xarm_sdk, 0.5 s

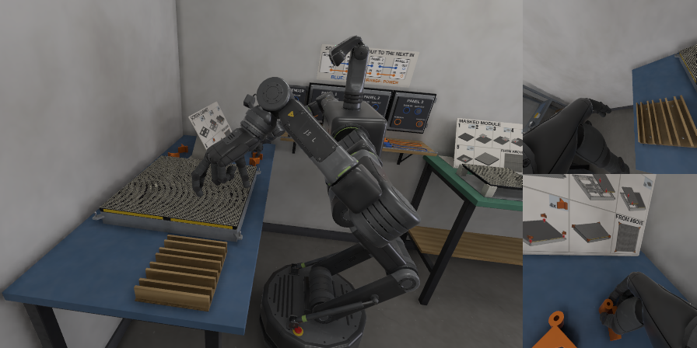R 407 -507 20, 18 19 -97, 72 -69 0, 5, tips 15 31 125, 15 60 127, 6 43 74, -10 40 66, -21 39 59. L 357 474 347, 0 0 -100, -86 -51 0, 95, tips 15 8 124, 24 -101 126, 7 -101 125, -10 -40 66, -22 -39 60. Base. Camera 229 1005 651, 8 -89 -44, -99 -12 7
right.set_servo_cartesian([406.7, -506.9, 20.1, -179.8, -15.0, 45.9])
right.set_gripper_position(46)
right.move_thumb(14.9, 31.3, 125.0)
right.move_index(15.4, 59.8, 126.5)
right.move_middle(6.0, 43.2, 74.0)
right.move_ring(-9.8, 40.2, 66.0)
right.move_little(-20.9, 39.3, 59.2)
left.set_servo_cartesian([357.0, 474.3, 347.4, -179.9, 0.2, -59.7])
left.set_gripper_position(838)
left.move_thumb(14.9, 8.2, 124.2)
left.move_index(23.7, -101.5, 125.6)
left.move_middle(6.8, -101.5, 124.7)
left.move_ring(-9.8, -40.4, 66.1)
left.move_little(-21.6, -38.8, 59.7)
base.move(0.0, 0.0, 0.0)

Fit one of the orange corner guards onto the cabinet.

right.set_servo_cartesian([406.9, -507.3, 29.4, -179.6, -15.1, 45.9])
right.set_gripper_position(0)
right.move_thumb(17.6, 54.3, 116.2)
right.move_index(19.8, 37.5, 116.9)
right.move_middle(6.0, 43.3, 68.5)
right.move_ring(-9.8, 40.3, 60.7)
right.move_little(-20.1, 39.3, 54.9)
left.set_servo_cartesian([357.2, 474.0, 347.5, -179.9, 0.2, -59.7])
left.set_gripper_position(833)
left.move_thumb(15.0, 8.1, 124.2)
left.move_index(24.1, -101.1, 125.6)
left.move_middle(6.7, -101.6, 124.7)
left.move_ring(-9.8, -40.5, 66.2)
left.move_little(-21.4, -39.2, 59.5)
